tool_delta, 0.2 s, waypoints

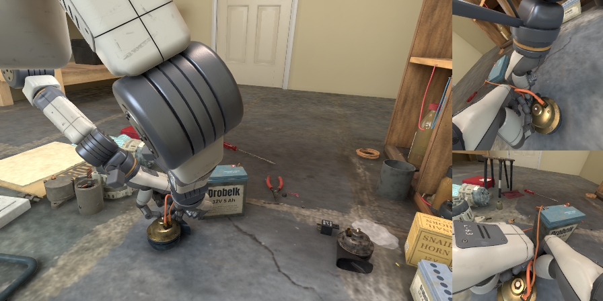R -105 394 545, -44 88 18, 48 6 88, 0, tips 8 52 122, 19 41 121, 6 48 65, -10 43 56, -22 42 51. L -136 390 537, 5 100 3, -89 6 -45, 0, tips 18 -38 107, 20 -53 109, 6 -44 68, -10 -41 60, -22 -40 54. Camera 441, 1 37 93, 100 -4 0

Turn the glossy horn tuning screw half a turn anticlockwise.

R495498505502498501500t509515494i503489494m500498499r500500500l501500501 L502501501500500517500t501486491i502514490m500500501r501500501l500500500
